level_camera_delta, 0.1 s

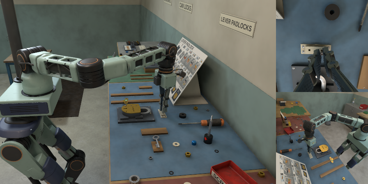R 129 546 986, 1 100 1, 41 0 -91, 8. Base. Camera 590, 1 43 90, 100 -1 0

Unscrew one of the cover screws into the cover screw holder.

R500503500500500500498 B500500500
